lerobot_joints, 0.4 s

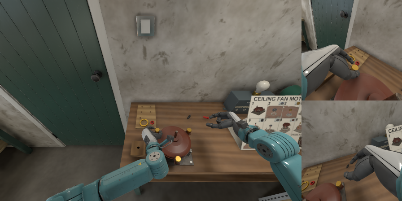R joints -7 37 6 130 31 -55 74, 461 -276 202, 43 63 -65, 82 -57 0, 20, tips 15 22 124, 15 72 125, 6 44 74. L joints 26 4 -67 94 -40 -83 145, 476 -30 99, 68 -46 -57, -56 -83 1, 17, tips 16 -25 124, 15 -70 125, 6 -43 74. Torso joints 349. Base. Head 0 43. Camera 137 0 630, 73 0 -68, 0 -100 0
{"right_j1.pos": -6.9, "right_j2.pos": 36.6, "right_j3.pos": 6.0, "right_j4.pos": 130.4, "right_j5.pos": 30.7, "right_j6.pos": -54.9, "right_j7.pos": 74.0, "right_grip.pos": 21, "right_thumb_x.pos": 15.0, "right_thumb_y.pos": 22.3, "right_thumb_z.pos": 124.3, "right_index_x.pos": 15.0, "right_index_y.pos": 71.9, "right_index_z.pos": 125.1, "right_middle_x.pos": 6.3, "right_middle_y.pos": 43.7, "right_middle_z.pos": 74.2, "left_j1.pos": 25.7, "left_j2.pos": 3.9, "left_j3.pos": -67.5, "left_j4.pos": 93.9, "left_j5.pos": -40.3, "left_j6.pos": -82.7, "left_j7.pos": 144.6, "left_grip.pos": 18, "left_thumb_x.pos": 16.1, "left_thumb_y.pos": -24.6, "left_thumb_z.pos": 124.2, "left_index_x.pos": 15.3, "left_index_y.pos": -70.3, "left_index_z.pos": 125.2, "left_middle_x.pos": 6.0, "left_middle_y.pos": -43.1, "left_middle_z.pos": 73.7, "t1.pos": 349.0, "forward.pos": 0.0, "left.pos": 0.0, "turn_left.pos": 0.0, "pan.pos": -0.1, "tilt.pos": 42.9}

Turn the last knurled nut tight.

{"right_j1.pos": -6.9, "right_j2.pos": 36.6, "right_j3.pos": 6.0, "right_j4.pos": 130.3, "right_j5.pos": 30.7, "right_j6.pos": -54.9, "right_j7.pos": 74.0, "right_grip.pos": 21, "right_thumb_x.pos": 15.1, "right_thumb_y.pos": 22.4, "right_thumb_z.pos": 124.3, "right_index_x.pos": 14.9, "right_index_y.pos": 71.5, "right_index_z.pos": 125.1, "right_middle_x.pos": 6.1, "right_middle_y.pos": 44.0, "right_middle_z.pos": 73.8, "left_j1.pos": 25.8, "left_j2.pos": 3.6, "left_j3.pos": -67.7, "left_j4.pos": 93.2, "left_j5.pos": -40.4, "left_j6.pos": -82.3, "left_j7.pos": 144.9, "left_grip.pos": 12, "left_thumb_x.pos": 15.0, "left_thumb_y.pos": -28.2, "left_thumb_z.pos": 123.9, "left_index_x.pos": 15.3, "left_index_y.pos": -66.2, "left_index_z.pos": 125.2, "left_middle_x.pos": 5.8, "left_middle_y.pos": -43.4, "left_middle_z.pos": 73.2, "t1.pos": 348.9, "forward.pos": 0.1, "left.pos": 0.1, "turn_left.pos": 0.0, "pan.pos": -0.2, "tilt.pos": 42.9}
